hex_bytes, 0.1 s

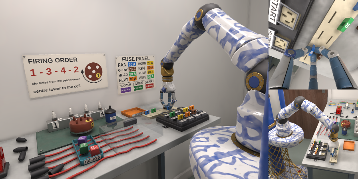R 188 265 878, 1 100 0, -57 1 82, 11, tips 0 -15 147, 9 6 147, -13 8 146. Base. Camera 304, -1 17 99, 100 6 0

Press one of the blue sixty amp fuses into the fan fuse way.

800800800800800800CA380089375276B7AA7058A47A1706800800800
